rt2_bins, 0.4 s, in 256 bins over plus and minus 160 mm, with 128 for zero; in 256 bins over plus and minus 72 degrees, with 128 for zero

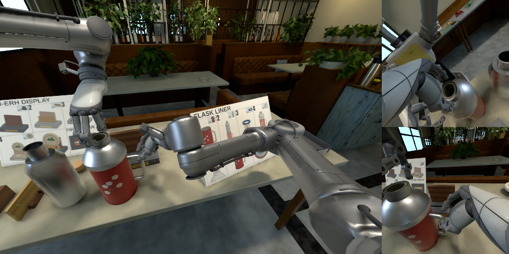R 534 52 172, 5 64 -77, 100 -9 0, 22, tips 16 32 133, 25 71 135, 6 71 135, -10 44 71. L 535 156 276, 0 0 -100, 100 -10 0, 62, tips 12 -12 134, 26 -90 135, 7 -90 135, -11 -44 71. Base. Camera 142 -23 520, 81 -21 -55, -25 -97 0

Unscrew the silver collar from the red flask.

0 128 143 110 128 128 127 195 127 120 131 128 131 130 128 130 130 128 128 130 127 128 118 128 128 128 105 128 128 128 128 128 128 128 128 128 128 128 128 128 128 128
